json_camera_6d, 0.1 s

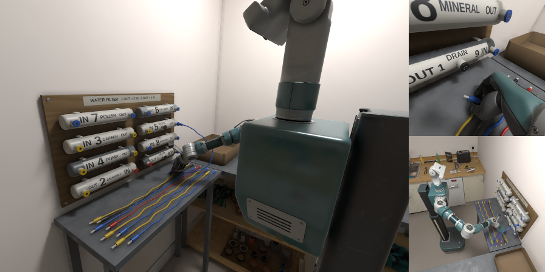R -188 205 1068, -53 82 22, -1 -26 97, 11, tips 15 29 124, 15 65 125, 6 44 74, -10 40 66, -21 40 59. Base. Camera 505, 5 -96 -27
{"arm": {"position": [-0.188, 0.205, 1.068], "rotation": [-0.850, -0.507, -0.146, -0.011, -0.261, 0.965], "gripper": 0.011, "thumb": [0.015, 0.029, 0.124], "index": [0.015, 0.065, 0.125], "middle": [0.006, 0.044, 0.074], "ring": [-0.010, 0.040, 0.066], "little": [-0.021, 0.040, 0.059]}, "base": [0.000, 0.000, 0.000]}

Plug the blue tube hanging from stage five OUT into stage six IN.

{"arm": {"position": [-0.187, 0.208, 1.067], "rotation": [-0.851, -0.504, -0.144, -0.011, -0.258, 0.966], "gripper": 0.005, "thumb": [0.015, 0.033, 0.124], "index": [0.015, 0.060, 0.125], "middle": [0.006, 0.044, 0.074], "ring": [-0.010, 0.040, 0.066], "little": [-0.021, 0.040, 0.059]}, "base": [0.000, 0.000, 0.000]}
